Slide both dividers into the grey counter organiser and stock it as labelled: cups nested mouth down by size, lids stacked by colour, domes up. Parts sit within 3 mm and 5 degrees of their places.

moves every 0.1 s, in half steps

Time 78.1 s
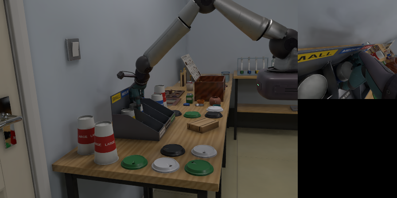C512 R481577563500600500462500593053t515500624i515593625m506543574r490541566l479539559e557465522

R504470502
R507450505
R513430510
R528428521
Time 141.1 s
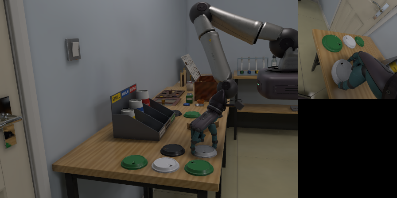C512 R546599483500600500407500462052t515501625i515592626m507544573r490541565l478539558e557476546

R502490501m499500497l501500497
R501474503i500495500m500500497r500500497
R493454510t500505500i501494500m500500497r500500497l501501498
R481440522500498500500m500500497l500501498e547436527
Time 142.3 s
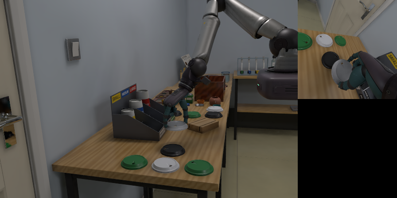C512 R521580508500600500409500459051t515501624i516591625m506544566r490541560l479540555e579462567

R411462590499498502500
R414464587
R418476582500498500500
R425492576502498501500
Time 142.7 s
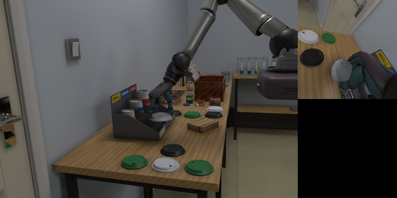C512 R507576523500600500409500458051t515501624i516591625m506544566r490541560l479540555e581454560

R438506562
R453510547502498501500
R470510533500498500500
R482506521
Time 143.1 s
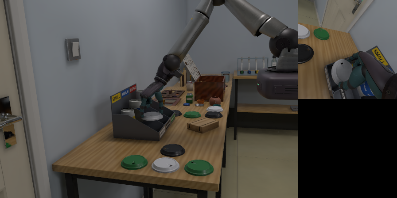C512 R499577530500600500410500457051t515501624i516591625m506544566r490541560l479540555e576456557

R491504511
hold
hold
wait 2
Rt501506501i499494501r500501499l500501499
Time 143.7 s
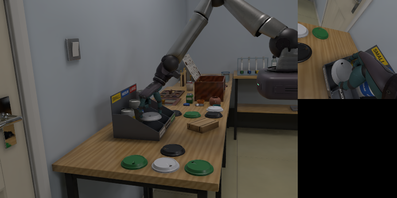C512 R498578531500600500410500457051t515501624i516591625m506544566r490541560l479540555e575457557

hold
hold
hold
hold
R499516502
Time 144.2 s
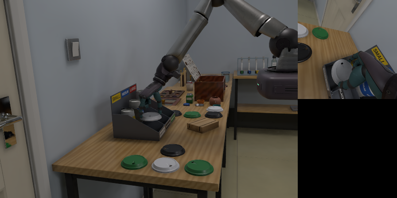C512 R498578531500600500410500457051t516502625i514591626m506544566r490542559l478541554e575457557

R497536503
R497564503
R497580501
R500578500t499506500i501494500
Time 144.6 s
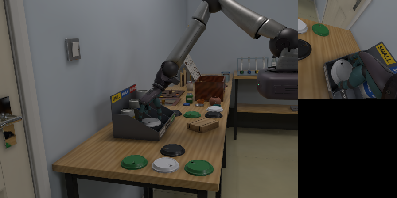C512 R497586532500600500410500457051t516502625i514591626m506544566r490542559l478541554e572464561

R502566501
R503548499
R502534501
R503522499
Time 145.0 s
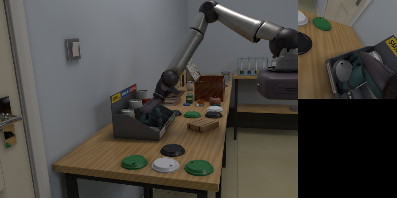C512 R497596532500600500410500457051t515501624i515591625m506544566r490542559l478541554e570474566

R502514501
R503508499
hold
hold
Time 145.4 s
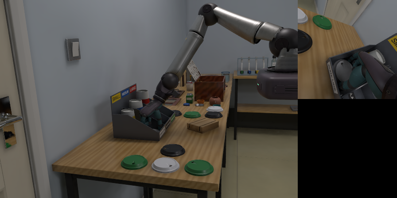C512 R497598532500600500410500457051t515501624i515591625m506544566r490542559l478541554e570476568

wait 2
Rt500503500i500497500
R502498501t499500500i500499500
Rt500498500i500502500
Rt500496500i500504500
Rt500494500i500507500m500500502r500499502l500500501
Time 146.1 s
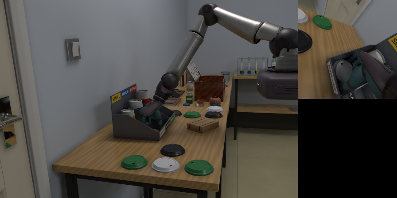C512 R497598532500600500410500457055t515499624i515593625m506544566r490542559l478541554e570476568

Rt500496500m500500505r500498503l501498503
Ri500502500m500500506r500498504l500499504
Rm500500505
Rr500500502l500500502
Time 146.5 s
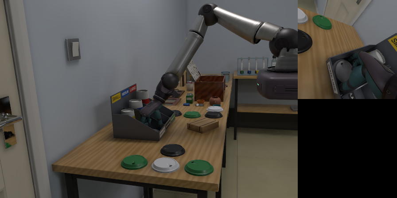C512 R497598532500600500410500457061t515495624i515598625m506543573r490540563l478540557e570476568

Rr500500502
R503496499m500500501r500500502l500500501
Rr500500502l500500501
R503486499
R502468501
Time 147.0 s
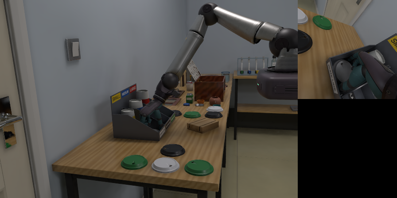C512 R497597532500600500410500457061t515495624i515598625m506543574r490540566l478540559e570475567

R502440501l501499501
R502408501
R503388497e526396431
R504382491e532396422
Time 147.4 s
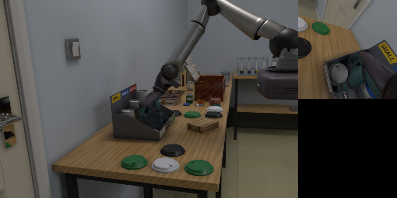C512 R497585532500600500410500457061t515495624i515598625m506543574r490540566l479539560e573463560

R507396475500498500500e528412425
R510418452e522430429
R514452428e510456443
R519488408e493484460
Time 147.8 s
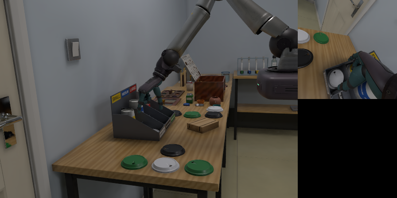C512 R498571525500600500410500456061t515495624i515598625m506543574r490540566l479539560e577450549

R522518390e479510478
R524536380500498500500
R526544371
R526548370
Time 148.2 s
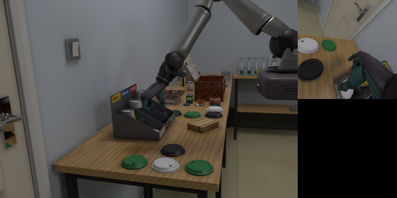C512 R501575506500600500410500456061t515495624i515598625m506543574r490540566l479539560e573453547

R527548368e444556482
R527548368
R525548367500498500500
R525548369
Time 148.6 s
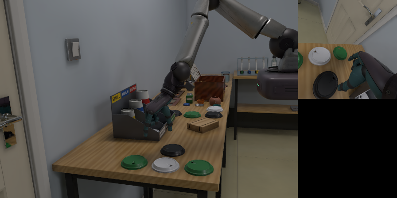C512 R505583485500600500411500455061t515495624i515598625m506543574r490540566l479539560e563462543

R525546373
R525542382e450560439
R521536402e460550441
R517528427e471540457
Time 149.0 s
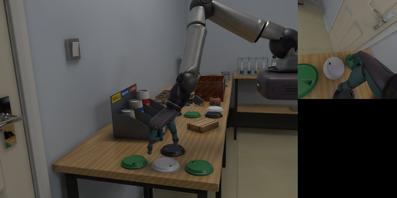C512 R508590465500600500411501455061t515495624i515598625m506543574r490540566l479539560e555472533

R511522455e480530471
R505516478e488522488
R503512493e493514495
Re496508498
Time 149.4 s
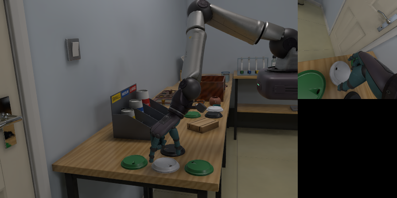C512 R509594459500600500411500455061t515495624i515598625m506543574r490540566l479539560e552476530

hold
hold
hold
hold
R502512501499498502500
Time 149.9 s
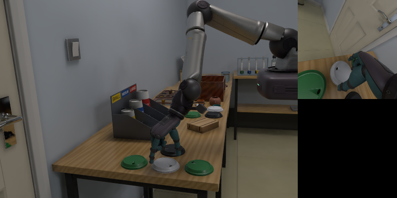C512 R509594459500600500411500455061t515495624i515598625m506543574r490540566l479539560e552476530

R504524502
R503528503
R501522503
hold
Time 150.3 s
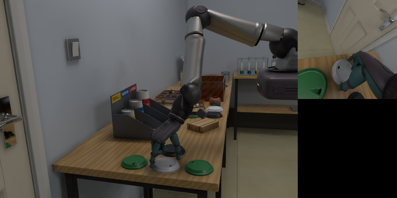C512 R509599459500600500411500454061t515495624i515598625m506543574r490540566l479539560e551481531

hold
hold
R502500501
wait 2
Rt500511500i500489500
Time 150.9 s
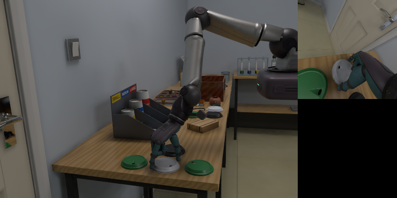C512 R509599459500600500411500454061t515495624i515598625m506543574r490540566l479539560e550482531

Rt500505501i500495501m500500499r500500499l500500499
Rt500503500i500497500m500501500r499500500
Rt500501500i500498500
Rt500506500i500493500m500500499r500501499l500501499
Rm500500497r500500497l501500497
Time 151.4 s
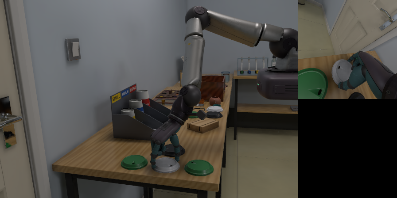C512 R509599459500600500411500454052t515501624i515591625m506544573r490540565l479539559e550482531

R504488502t500506500l501500497
R503470503t501506500i501494500m500500497r500500497l500500497
R500452515m500500497r500500497
R496440535t500507501m500500497l500501498
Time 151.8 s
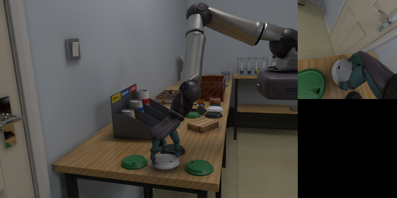C512 R509595460499600500411499454051t515501624i515590625m506544569r490540561l478539555e551479531

R492438564e538432532
R487446595498500499500m500500498r500501499e545434548
R484454617498502499500
R482460632
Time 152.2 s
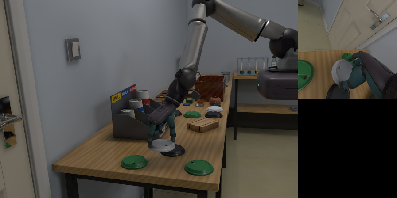C512 R507586475499600499411499454051t515502625i515591625m506544567r490541560l479540554e558468538

R480462635t500506500i500493501m500500499r500501499
R479462637500502500500
R479462637
R481462638
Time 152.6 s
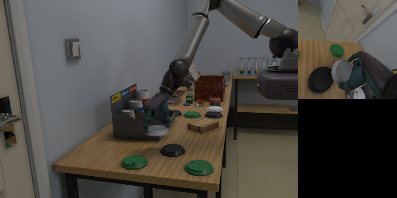C512 R503580497500600499411499455051t515501624i515590626m506544566r490541559l479540554e567461549

R481462638501502498500
R480462635
R482470627e533472510
R483486615500502500500e522494525
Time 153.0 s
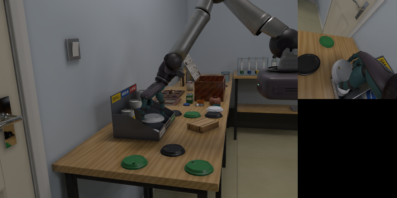C512 R500575518500600500410500456051t515501624i515590626m506544566r490541559l479540554e574454551

R487502595e511510531
R491514570e501518529
R495516546e497518523
R499514528e495516515
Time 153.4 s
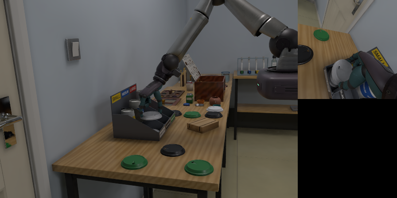C512 R498577530500600499410500456051t515501624i515590626m506544566r490541559l479540554e576456555

R500510515
R500504509
hold
hold
hold
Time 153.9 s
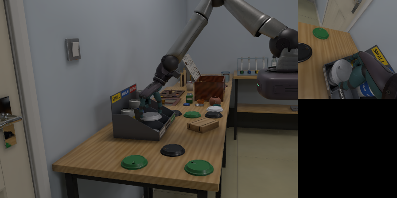C512 R498578532500600500410500456051t515501624i515590626m506544566r490541559l479540554e575457557

hold
R498514499500502500500
R496532500
R496556500t502507500i500494500
R499570502
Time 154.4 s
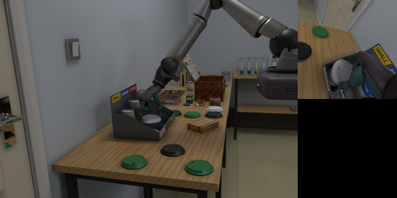C512 R497582531501600500410500457051t515501624i515590626m506544566r490541559l479540554e573460559

R502568501
R503556499t500506501
R503540499
R503528499
